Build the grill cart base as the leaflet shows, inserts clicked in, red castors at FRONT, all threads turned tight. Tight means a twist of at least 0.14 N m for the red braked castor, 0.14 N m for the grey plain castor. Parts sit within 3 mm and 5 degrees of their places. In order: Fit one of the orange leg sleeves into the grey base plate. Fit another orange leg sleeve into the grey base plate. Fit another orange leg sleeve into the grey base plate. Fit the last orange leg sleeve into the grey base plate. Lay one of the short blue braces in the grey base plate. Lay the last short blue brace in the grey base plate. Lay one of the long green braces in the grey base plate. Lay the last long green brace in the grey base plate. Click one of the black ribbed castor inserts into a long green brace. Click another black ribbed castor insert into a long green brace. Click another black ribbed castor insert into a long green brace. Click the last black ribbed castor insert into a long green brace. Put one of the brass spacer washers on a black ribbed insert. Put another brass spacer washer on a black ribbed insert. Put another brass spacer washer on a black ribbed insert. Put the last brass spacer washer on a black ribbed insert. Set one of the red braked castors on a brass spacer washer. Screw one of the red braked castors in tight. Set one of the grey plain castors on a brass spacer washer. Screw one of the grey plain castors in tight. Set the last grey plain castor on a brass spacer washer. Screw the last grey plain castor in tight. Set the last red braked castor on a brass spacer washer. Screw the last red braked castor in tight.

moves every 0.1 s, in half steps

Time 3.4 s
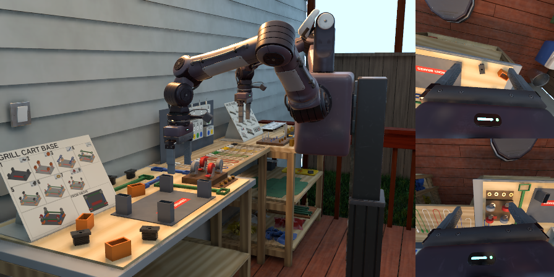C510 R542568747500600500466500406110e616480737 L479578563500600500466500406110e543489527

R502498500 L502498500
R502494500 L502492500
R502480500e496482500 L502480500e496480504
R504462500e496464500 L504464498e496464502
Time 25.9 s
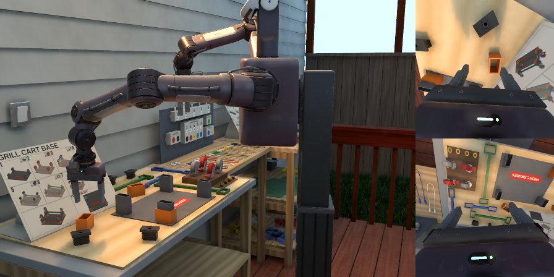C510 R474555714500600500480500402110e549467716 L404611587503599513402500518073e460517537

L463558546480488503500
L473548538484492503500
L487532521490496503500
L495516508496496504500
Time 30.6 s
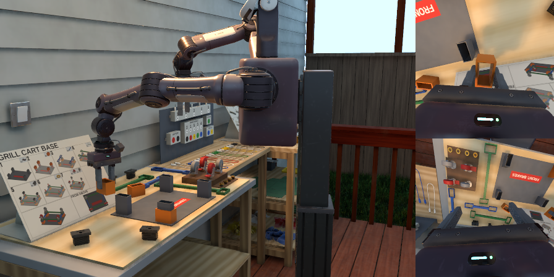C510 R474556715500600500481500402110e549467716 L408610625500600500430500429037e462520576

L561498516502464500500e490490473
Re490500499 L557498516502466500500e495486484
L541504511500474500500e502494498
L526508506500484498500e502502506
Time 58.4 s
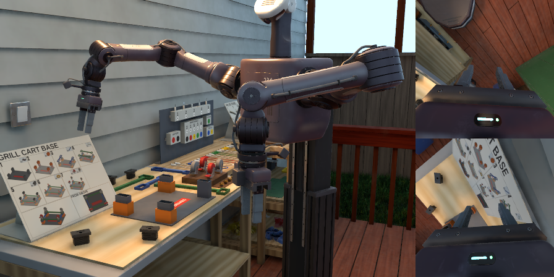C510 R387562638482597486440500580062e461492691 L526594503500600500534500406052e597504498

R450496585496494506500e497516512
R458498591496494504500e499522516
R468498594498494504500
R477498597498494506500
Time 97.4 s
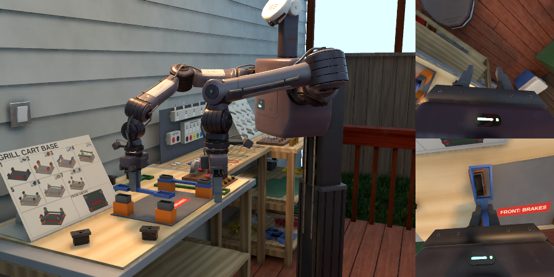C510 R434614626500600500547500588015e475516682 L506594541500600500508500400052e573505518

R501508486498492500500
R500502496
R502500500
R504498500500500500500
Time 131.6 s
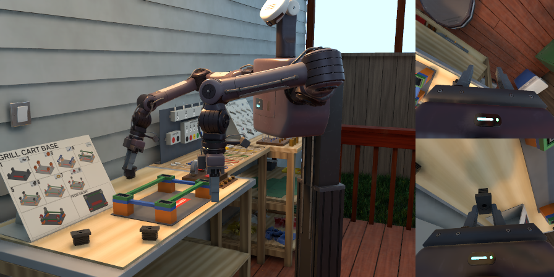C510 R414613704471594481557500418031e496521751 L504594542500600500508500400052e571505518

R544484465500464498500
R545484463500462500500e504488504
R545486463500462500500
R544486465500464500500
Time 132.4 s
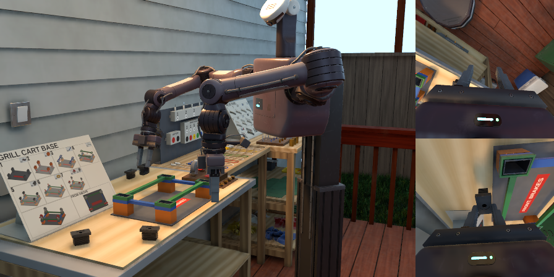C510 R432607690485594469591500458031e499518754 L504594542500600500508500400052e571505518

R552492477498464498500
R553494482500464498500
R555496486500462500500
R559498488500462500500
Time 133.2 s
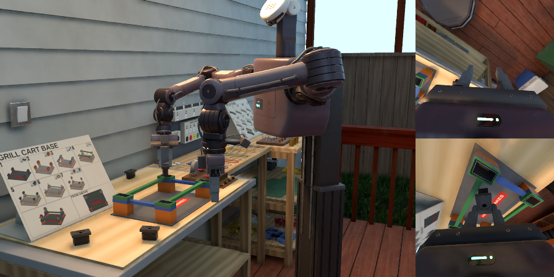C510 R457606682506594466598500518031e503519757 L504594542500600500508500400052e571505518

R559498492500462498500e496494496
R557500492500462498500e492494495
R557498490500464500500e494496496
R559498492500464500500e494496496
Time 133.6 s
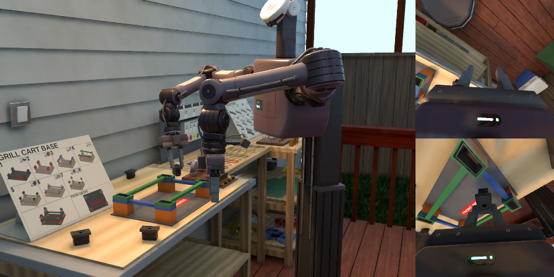C510 R470606680516594469589500545031e503518757 L504594542500600500508500400052e571505518

R557498492500464500500
R559500492500464500500
R557498492500464500500
R557498494500462500500
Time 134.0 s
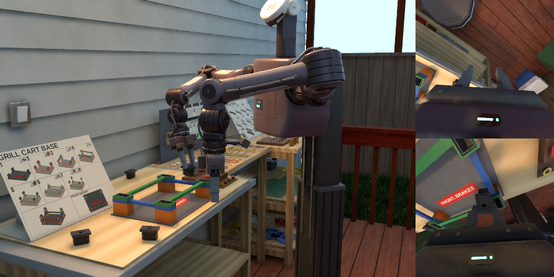C510 R482606679523594475573500568031e502518757 L504594542500600500508500400052e571505518

R557498492500462498500
R557500494500464498500
R553500494500466500500
R538504495500476500500
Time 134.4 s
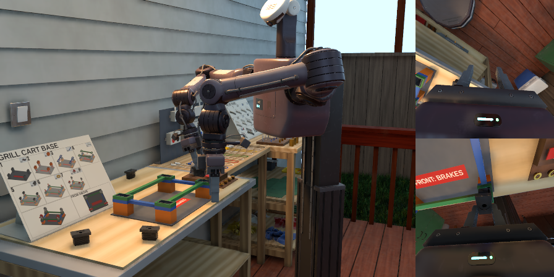C510 R494606677530594483551499586031e499517754 L504594542500600500508500400052e571505518

R524506498500486500500
R514506501500492500500
R508504501500496500500
hold
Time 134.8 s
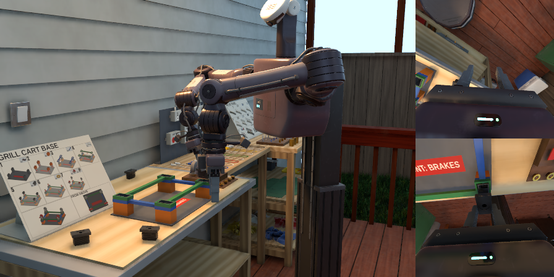C510 R498608676531594486544499590031e498518753 L504594542500600500508500400052e571505518

hold
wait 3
R500500502
hold
R500500502
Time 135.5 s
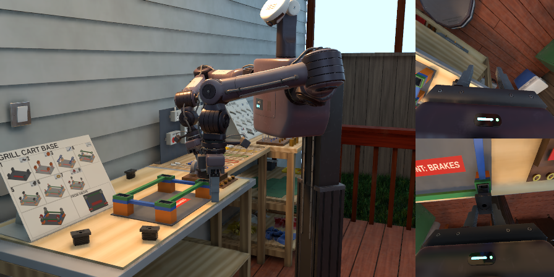C510 R498608677531594485544499590031e498518753 L504594542500600500508500400052e571505518

hold
hold
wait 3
R504500500498498500500
R506504500
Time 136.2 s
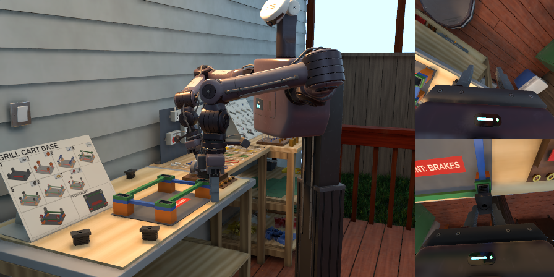C510 R498608677531594485544500590031e498518753 L504594542500600500508500400052e571505518

R504510500
R502514502500500502500
R502520502e492498493
R502526502
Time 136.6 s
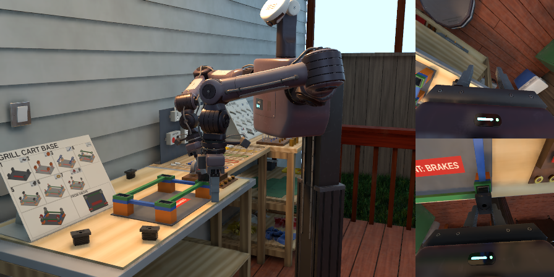C510 R498611677531594485543500590031e497518753 L504594542500600500508500400052e571505518

R500532500
R500538500
R502534502
R502526502
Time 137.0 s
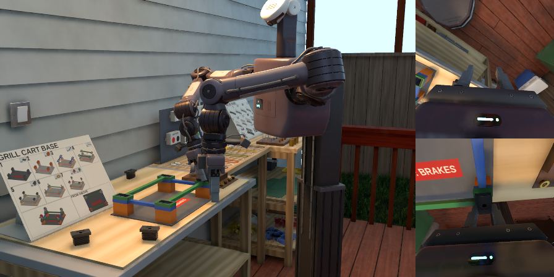C510 R498618677531594485543500590031e495520751 L504594542500600500508500400052e571505518

R500524502
hold
hold
hold
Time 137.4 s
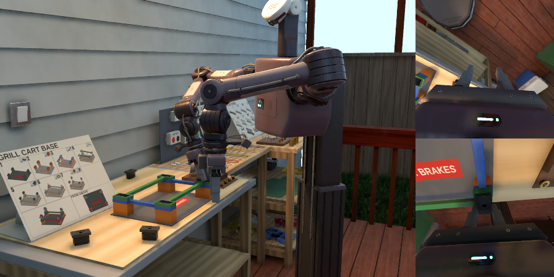C510 R498618677531594485543500590031e495520750 L504594542500600500508500400052e570505518

R500512502
R500502502500500502515
R500498502
hold
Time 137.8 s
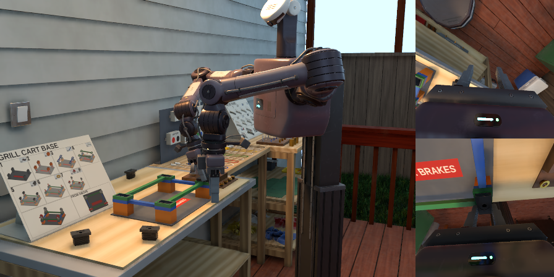C510 R498618677532594485543500590031e495520751 L504594541500600500508500400052e570505518

hold
hold
hold
hold
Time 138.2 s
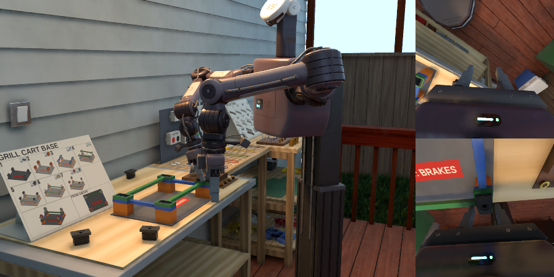C510 R498618677531594485543500590046e495520751 L504594542500600500508500400052e571505518

hold
hold
R500474502
R493452508500500502535
R468462530504500506500
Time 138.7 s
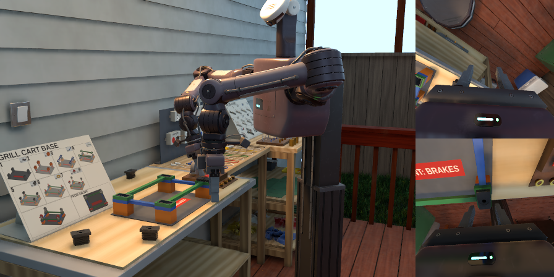C510 R496612678529594485543501590046e497519753 L504594542500600500508500400052e571505518

R440482554507500513500
R423498567507500515500
R419508571507498515500e515496513
R419510571509498517500e510496507
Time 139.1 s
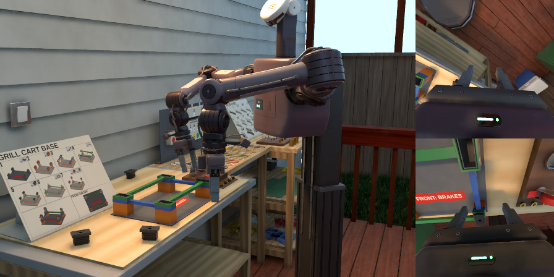C510 R479612693519598491543500590081e503518757 L504594542500600500508500400052e571505518

R419508569509500517500e506496502
R421510569507500517500
R421510569509500517500
R421508569509500517500
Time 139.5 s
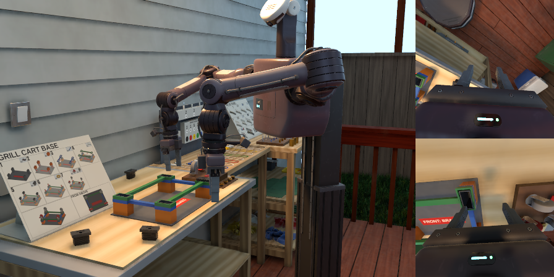C510 R460614708507600497543500590081e505518758 L504594542500600500508500400052e571505518

R419508569509500519500
R419508569509500517500
R421508569507500517500
R421508569507500517500
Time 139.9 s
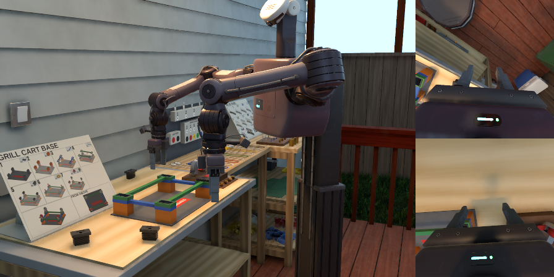C510 R442616724495600502543500590081e504518758 L503594542500600500508500400052e571505518

R419508569509500519500
R419506567509500519500
R421506567509500517500
R419506567509500517500
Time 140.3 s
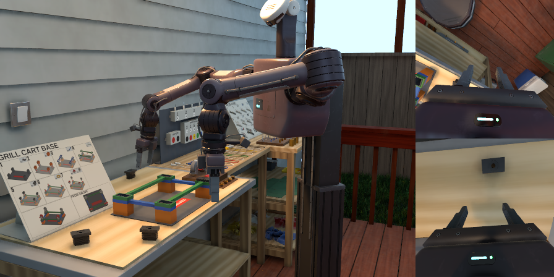C510 R424618739483598509543500590081e501519756 L504594542500600500508500400052e571505518

R421508567507500517500
R423508565507498517500
R428510559507498517500
R453516539505500512500
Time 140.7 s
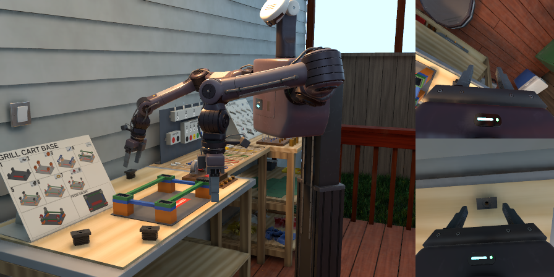C510 R407621754471595513542500591081e495521750 L503594542500600500508500400052e571505518

R479522517
R494518504502500504500
R500508500
R502502500
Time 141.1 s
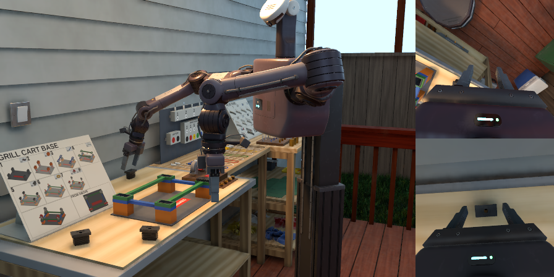C510 R405624755469594514542500591081e493523748 L504594542500600500508500400052e571505518

hold
hold
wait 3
R504496498
hold
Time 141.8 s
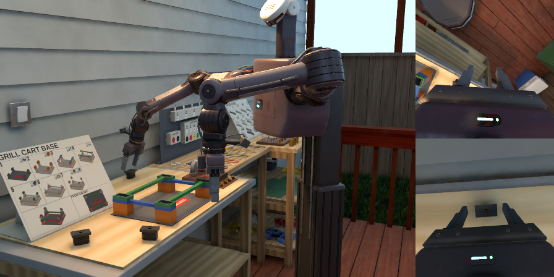C510 R405624755469594514542500591081e493523748 L504594542500600500508500400052e571505518

R504496498
hold
hold
R504508500
R504518502500502500500
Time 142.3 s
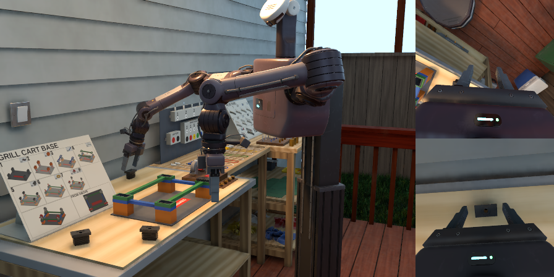C510 R405625755469594514542500591081e493524748 L504594542500600500508500400052e571505518

R504518502
R502512500500500500467
R502506498
R502500498
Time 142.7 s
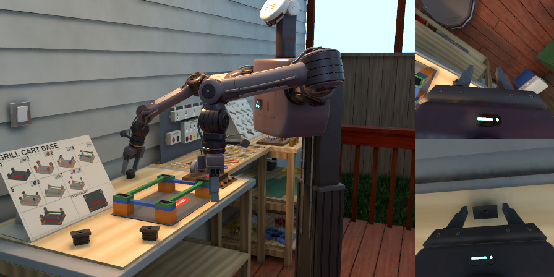C510 R405629755470594514543500590077e492525747 L503594542500600500508500400052e571505518

hold
hold
hold
hold
hold
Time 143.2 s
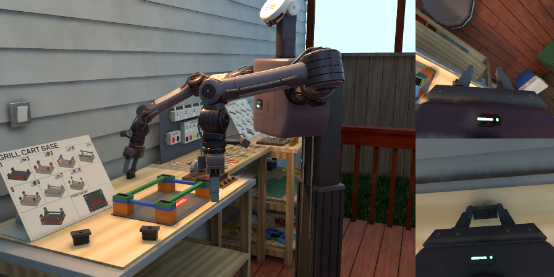C510 R405629755470594515543500590056e492525747 L504594542500600500508500400052e571505518

R504474496500502502500
R507450490500506502500
R514448473500518500500e502478504
R521458453500528500500e490480495
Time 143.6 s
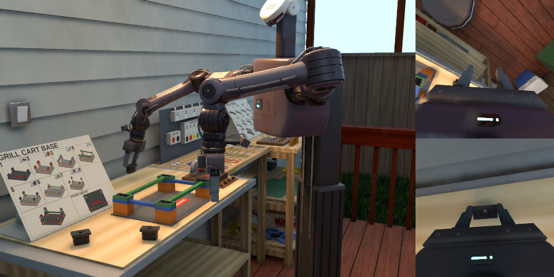C510 R407620751470594517551500586056e494522749 L504594542500600500508500400052e571505518

R522468443500534500500
R522474443500536500500
R524476443500536498500
R524474443500536498500
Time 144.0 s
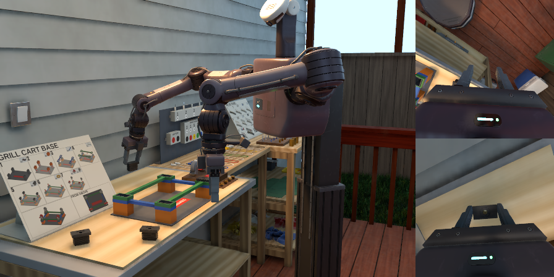C510 R411614738477594524573500569056e492519747 L503594542500600500508500400052e571505518

R524474443500536500500
R524476443500536500500
R526478446502536500500
R530478448502536500500
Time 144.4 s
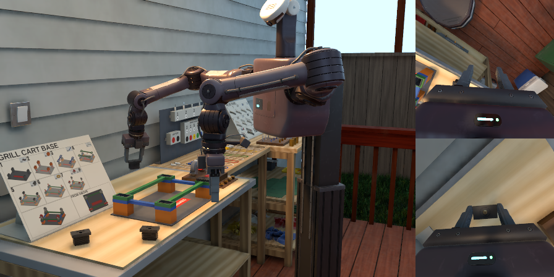C510 R416609726484594531589500546056e487519742 L504594542500600500508500400052e571505518

R533480450500534500500e478488466
R539484455500536500500e480478467
R545488457500536500500e482478469
R551492461500536500500e486478473
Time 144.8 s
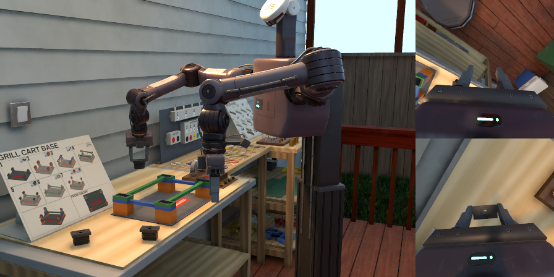C510 R424607717491594534597501524056e484515736 L504594542500600500508500400052e571505518

R554494466500536500500e488478475
R560496470500536498500e491476479
R562498470498536498500e491472477
R562498470500536500500e493474480
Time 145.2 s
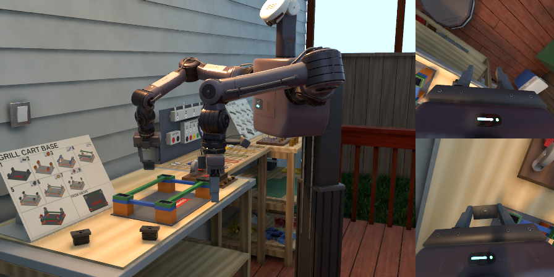C510 R436606710501594534600500496056e482509732 L504594542500600500508500400052e571505518

R562498470500536500500e493478480
R562498470500536500500e495478482
R560498470500536500500e495484484
R558500472500534500500e497486488
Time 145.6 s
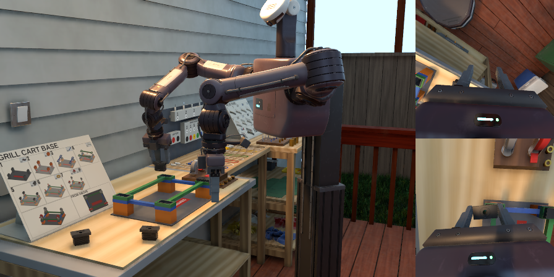C510 R450606703510594533595501469056e482504730 L504594542500600500508500400052e571505518

R543504481500524500500e497494490
R527508488498514498500e496502494
R515506493498508498500
R508502499500504500500
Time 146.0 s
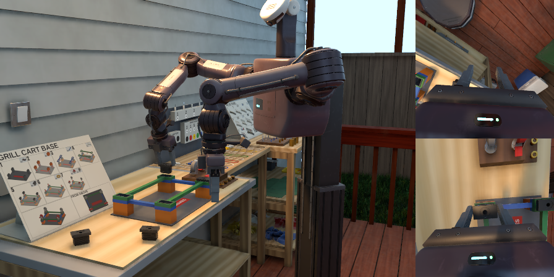C510 R456607699515594531590500457056e482503729 L504594542500600500508500400052e571505518

R504500500
hold
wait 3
R500500502
hold
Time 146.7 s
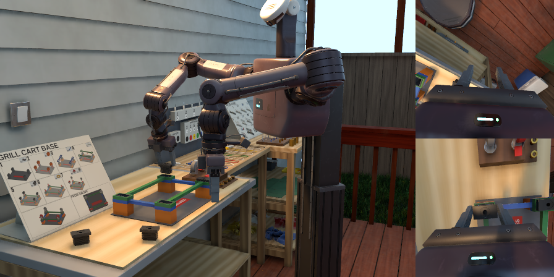C510 R456608699515594531590500456056e481504729 L504594542500600500508500400052e571505518

R502500502
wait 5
R502500502
R502504502498502500500
R502510502
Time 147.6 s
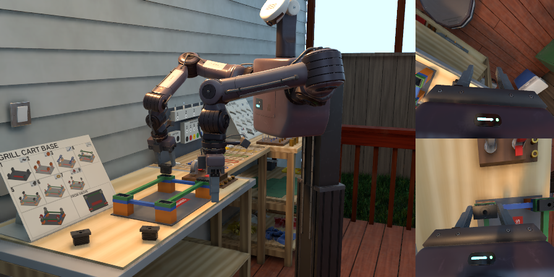C510 R456608700515594531590500456056e482504729 L504594542500600500508500400052e571505518

R502514502
R502518502
R502520500
R502528500
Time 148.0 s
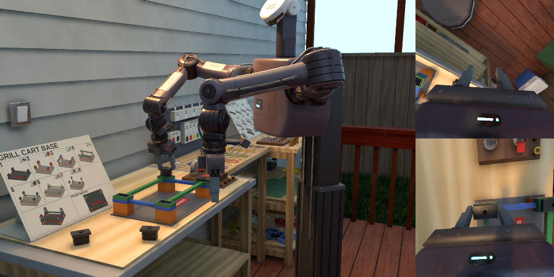C510 R456612700516594530590499456056e481506729 L504594542500600500508500400052e571505518

R502534502
R502530502
R502524502
R502524502
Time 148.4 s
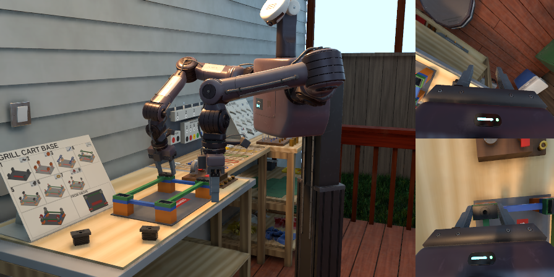C510 R456618700516594531590500456056e479509727 L504594542500600500508500400052e571505518

R502530502
R502532502
R502528502
R502516502
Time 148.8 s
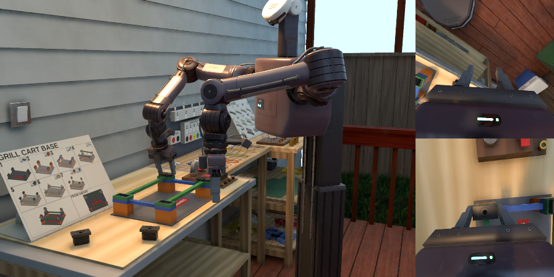C510 R456618700516594532590500456056e479509726 L504594541499600500507500400052e570505518

R502504502496498502515
R502500502
hold
R502498502
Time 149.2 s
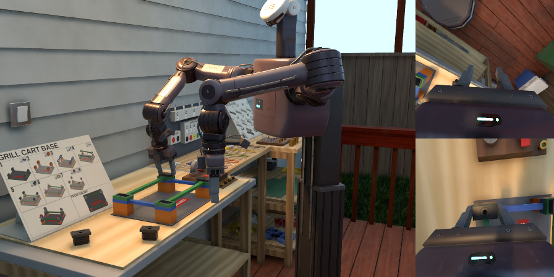C510 R456618700515594531590500456056e479509727 L503594542500600500508500400052e571505518

hold
R502498502498500500500
hold
hold
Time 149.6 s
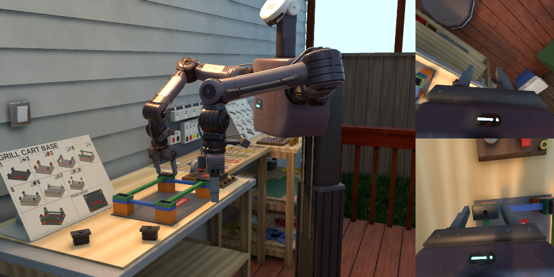C510 R456618700515594530590499456071e480509728 L504594542500600500508500400052e571505518

R502500500
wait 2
R502480500e500486496
R502458498498500502500e506476502
R499442486492500505500
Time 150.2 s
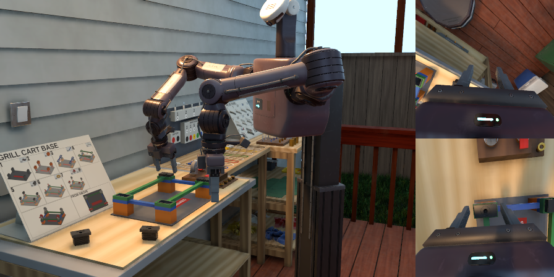C510 R456615700515594530590500456071e481506729 L503594542500600500508500400052e571505518

R498436472483500507500
R497438462477500510500
R495444458475500512500
R493450455475500512500
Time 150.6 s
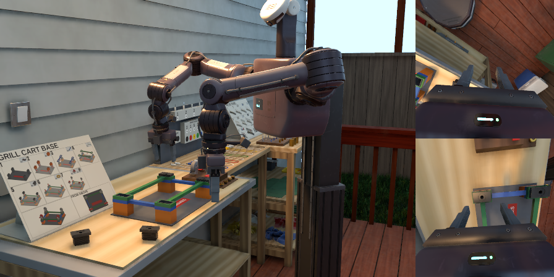C510 R455602693508598517590500456071e487502738 L504594542500600500508500400052e571505518

R495456458477500512500
R496472468481500509500
R499488482488500505500
R501496492
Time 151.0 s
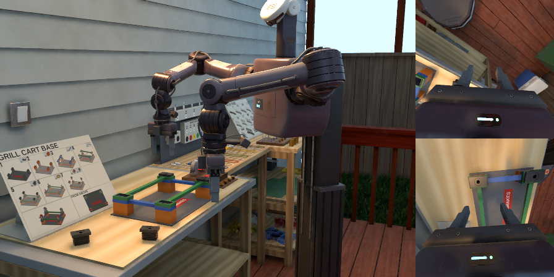C510 R454594685501600501590500456071e491502744 L504594542500600500508500400052e571505518

hold
hold
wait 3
R504500502
hold
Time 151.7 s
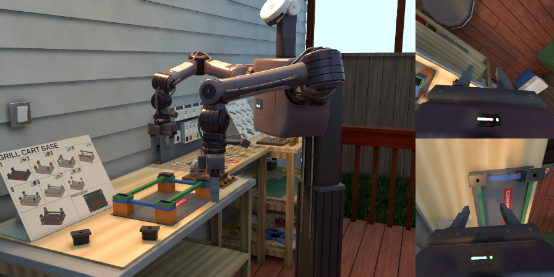C510 R454594684500600500590500456071e491502744 L504594542500600500508500400052e571505518

hold
R502500500
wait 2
B501504495
B503510487
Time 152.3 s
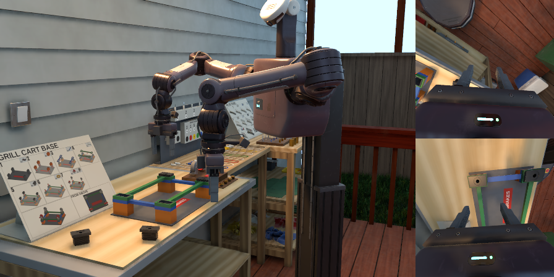C510 R454594684500600500590500456071e492502743 L503594542500600500507500400052e570505517

B505518477
B507525468
B509532459
B512537452
